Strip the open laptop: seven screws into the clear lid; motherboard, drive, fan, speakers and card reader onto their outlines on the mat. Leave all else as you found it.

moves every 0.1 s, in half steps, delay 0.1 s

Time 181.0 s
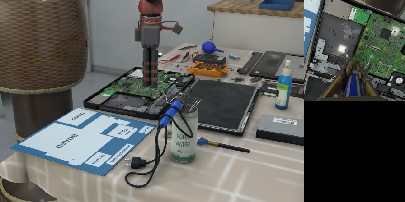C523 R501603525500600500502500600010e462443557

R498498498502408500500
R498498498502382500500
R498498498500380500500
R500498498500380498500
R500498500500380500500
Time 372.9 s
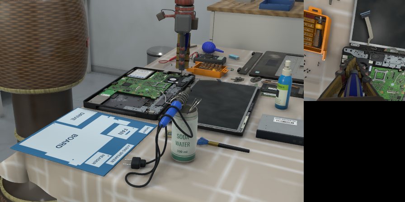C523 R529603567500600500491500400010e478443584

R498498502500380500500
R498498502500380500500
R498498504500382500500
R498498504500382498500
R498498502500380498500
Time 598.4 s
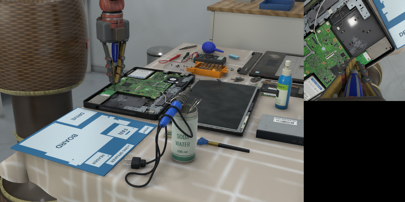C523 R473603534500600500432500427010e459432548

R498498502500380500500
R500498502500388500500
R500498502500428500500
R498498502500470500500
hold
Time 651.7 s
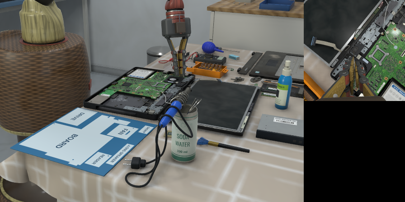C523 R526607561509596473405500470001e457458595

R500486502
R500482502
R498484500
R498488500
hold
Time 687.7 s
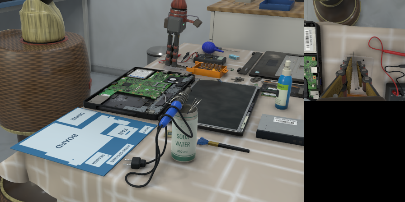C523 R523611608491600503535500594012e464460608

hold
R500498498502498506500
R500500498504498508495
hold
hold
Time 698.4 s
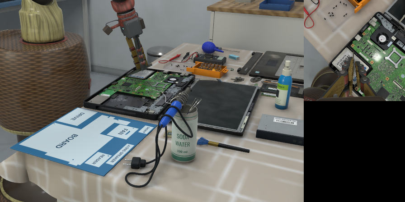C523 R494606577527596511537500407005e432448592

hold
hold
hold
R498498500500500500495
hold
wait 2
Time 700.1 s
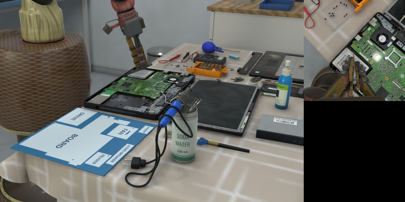C523 R494605577527596511537500407003e431448592

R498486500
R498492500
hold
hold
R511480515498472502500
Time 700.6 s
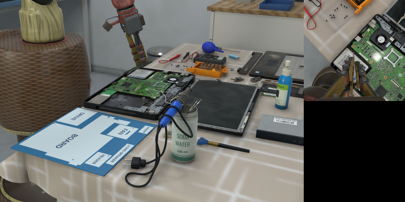C523 R494603577527596511537500407003e430446593

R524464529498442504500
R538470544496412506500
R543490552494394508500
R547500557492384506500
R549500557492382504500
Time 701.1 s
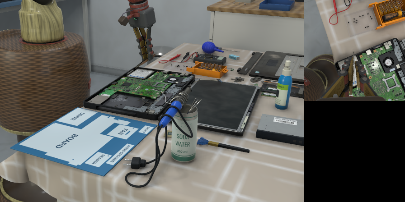C523 R502599586512597519586500449005e439447594

R547498557492382502500
R547498555492384500500
R547498555492384496500
R547500555492384494500
R545504553494388492500
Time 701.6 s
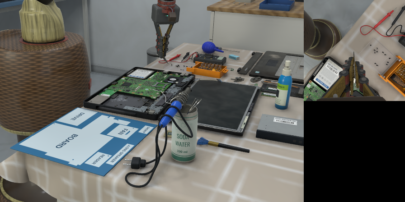C523 R514600598493599514592501538001e451452600

R541512548494398492500
R528532532498432494500
R513548515500466496500
R502550500
R498536496
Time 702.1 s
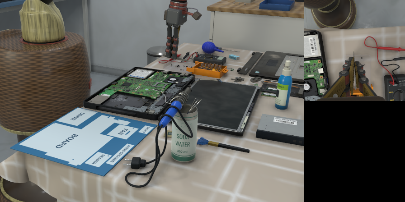C523 R523606608491600504544501590001e460458608

R496518498
hold
hold
hold
hold
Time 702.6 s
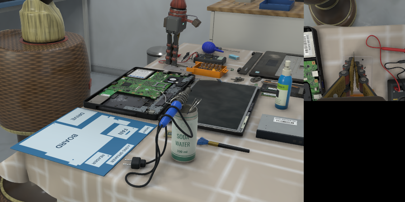C523 R523611608492600504544500590001e463460608

R498498498500500500511
hold
hold
hold
hold
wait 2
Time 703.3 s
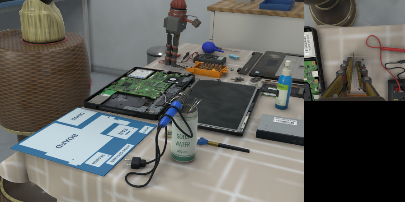C523 R523611608492600504544500590012e463461607

hold
R498498500500500502500
R500498500504500506500
R500498500504500508495
R502498498
hold
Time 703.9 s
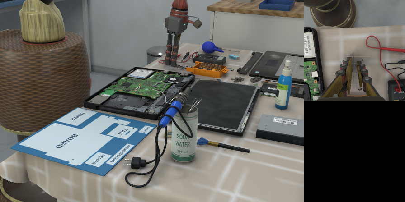C523 R523611608488599506544500590012e465462607

hold
hold
hold
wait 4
R498498496
hold
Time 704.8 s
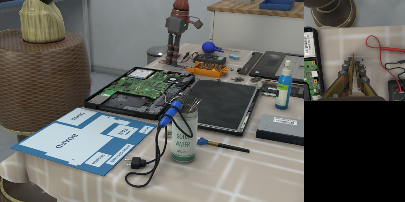C523 R523611608488599506544500590005e465462607

hold
hold
R494476502
R488456499500502500500
R475436489500512500500
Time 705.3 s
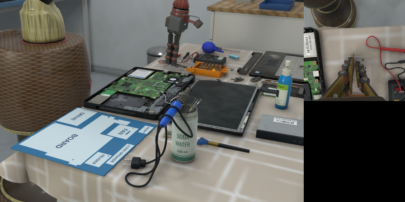C523 R523609608488599506544500590005e464461607

R460434472502526502500
R447452445504546504500
R438480420506562506500
R433500406506570506500
R433502404506572506500
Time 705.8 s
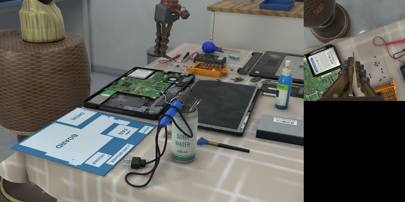C523 R509599593489598514576499564005e450452598

R431500406506572506500
R431498406506572504500
R433500406506572504500
R433500406506572502500
R433500406506572502500
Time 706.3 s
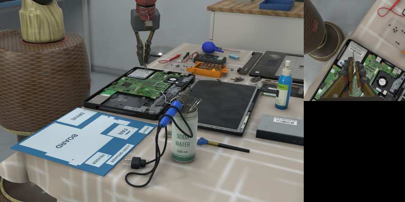C523 R492600570499597525600499506005e439450585

R435500410506570502500
R446504425504558502500
R461512444502544500500
R478520465500524500500
R487526483498510500500
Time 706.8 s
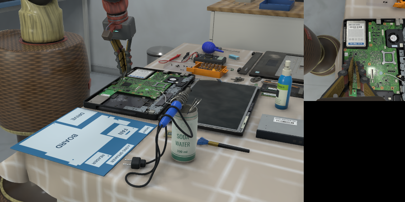C523 R480602553511595528593500463005e431450577

R494518494
hold
hold
hold
hold
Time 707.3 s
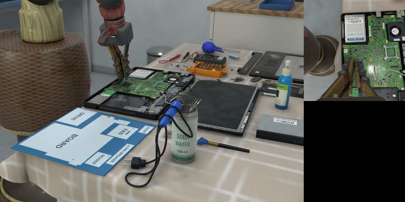C523 R479605552512596527592500461005e432451574

hold
hold
R500496504
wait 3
R496500500
R496502498
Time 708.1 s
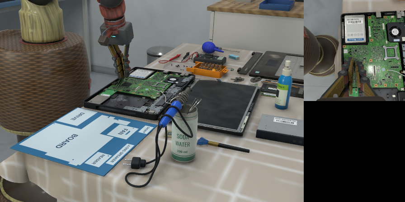C523 R479605552512596527592500461005e432451574

R496504500
R498502500
R496502500
R496500498
R496498498
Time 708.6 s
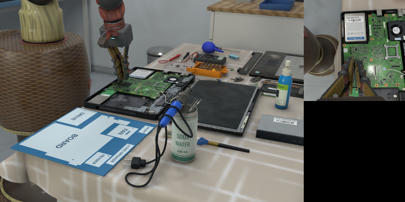C523 R478607551512596527592500461005e432452573

hold
hold
hold
R498496502500500500495
hold
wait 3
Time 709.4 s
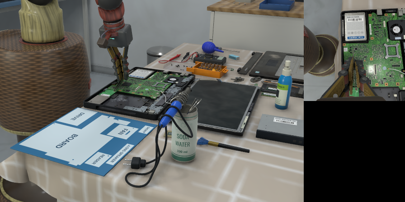C523 R478607551511596527592500461004e432452573

hold
hold
hold
hold
R498494502
R500490502
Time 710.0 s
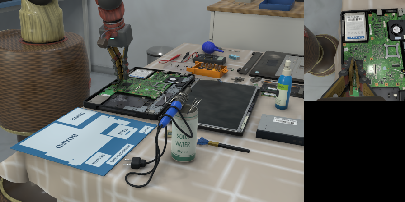C523 R478607551512596527592500461003e432452573

R500486502
R498484502
R498482500
R498484500
hold
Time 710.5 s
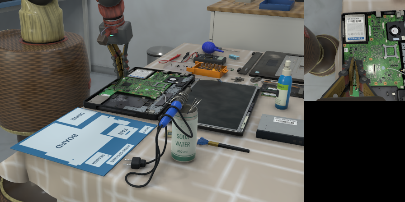C523 R478604551512596527592500461003e431451574

hold
hold
R513480521498486502500
R530466544496470502500
R548470569494452502500
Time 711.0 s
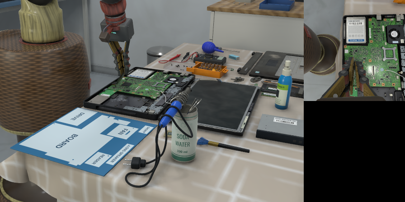C523 R480601553509596527594500467003e431450576

R557488583494440500500
R565500588492432500500
R565500590492432498500
R565500590492432496500
R563498592494432496500
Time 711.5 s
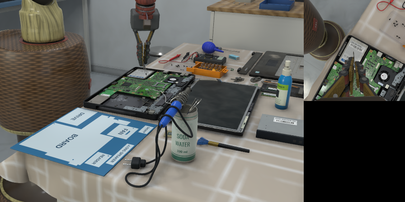C523 R496599574495598520598501520003e440450587

R565498590494432496500
R565500590494432494500
R565500590496432492500
R565502588496434492500
R560506579496440492500
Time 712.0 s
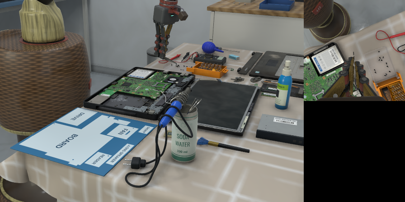C523 R515600598490599508565501576003e453454602

R550516567498448492500
R530534542500468494500
R513548517502486496500
R500546500
R498532496
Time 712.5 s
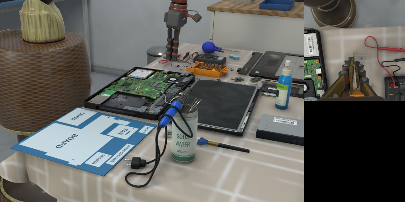C523 R523608608492600504543500590003e460459608

R496516496
hold
R498498498
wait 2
R498498500500500500510
hold
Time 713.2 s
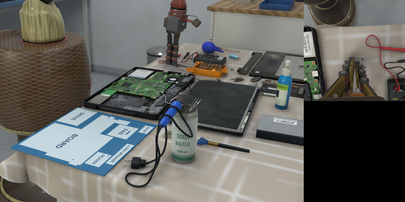C523 R523611608492600504544499590003e462461607

hold
hold
hold
hold
R498498498500500502500
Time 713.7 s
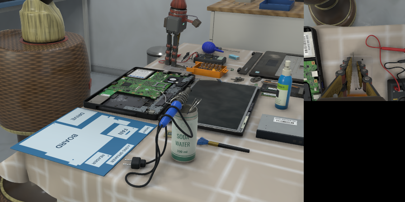C523 R523611608492600504544500590013e463461607

R500498498502500506500
R500498498504500508494
hold
hold
hold
